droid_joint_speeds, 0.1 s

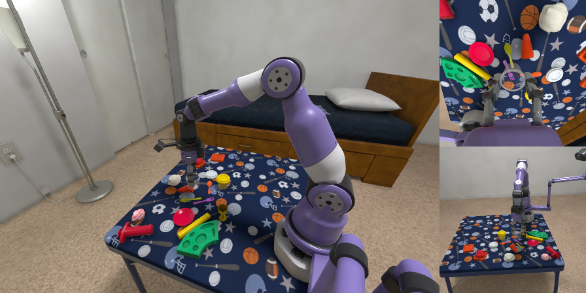R joints -3 25 95 1 60 -31, 351 13 585, 1 -1 -100, 55 -84 1, 41. Camera 49 323 925, 47 -74 -47, -84 -54 0

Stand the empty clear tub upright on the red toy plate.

[-0.68, -0.14, 0.29, 0.06, -0.17, 0.36, 0.52]
